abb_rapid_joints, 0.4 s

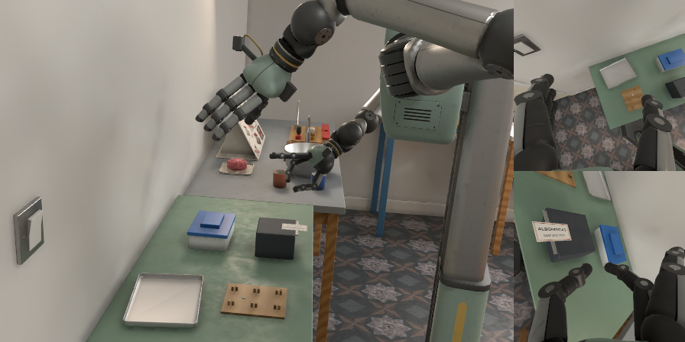R joints -15 79 -46 133 10 -13 76, 370 -187 175, 60 57 -57, 73 -7 68, 18, tips 0 -20 144, 23 98 133, 0 15 145, -23 101 130. L joints 68 121 -41 143 -64 14 -157, 379 436 495, 60 -5 -80, -22 -97 -11, 126, tips 0 76 145, 23 -74 147, 0 -74 147, -23 -74 147. Torso joints 931. Base. Camera 62 1489 754, 23 -92 -31, -96 -26 5
T_ROB_R: MoveAbsJ [-15.0,78.8,-45.8,132.5,10.2,-13.1,76.2], vmax, fine, tool0;
T_ROB_R: g_MoveTo 17.9;
T_ROB_R: Set_thumb [0.0,-20.1,144.3];
T_ROB_R: Set_index [23.0,97.8,133.4];
T_ROB_R: Set_middle [0.0,15.5,145.4];
T_ROB_R: Set_ring [-23.0,101.0,130.0];
T_ROB_L: MoveAbsJ [68.0,121.1,-40.7,142.5,-63.9,13.7,-157.0], vmax, fine, tool0;
T_ROB_L: g_MoveTo 126.1;
T_ROB_L: Set_thumb [0.0,75.8,144.9];
T_ROB_L: Set_index [23.0,-74.1,146.5];
T_ROB_L: Set_middle [0.0,-74.1,146.5];
T_ROB_L: Set_ring [-23.0,-74.1,146.5];
Set_torso [931.4];
Set_base [0.0,0.0,0.0];

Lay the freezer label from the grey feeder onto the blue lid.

T_ROB_R: MoveAbsJ [-28.1,67.4,-57.4,134.6,37.6,-5.9,36.3], vmax, fine, tool0;
T_ROB_R: g_MoveTo 21.1;
T_ROB_R: Set_thumb [0.0,-20.2,145.1];
T_ROB_R: Set_index [23.0,102.5,129.0];
T_ROB_R: Set_middle [0.0,18.7,146.9];
T_ROB_R: Set_ring [-23.0,102.7,129.4];
T_ROB_L: MoveAbsJ [68.0,121.2,-40.8,142.6,-63.9,13.6,-157.1], vmax, fine, tool0;
Set_base [0.0,-0.1,0.0];
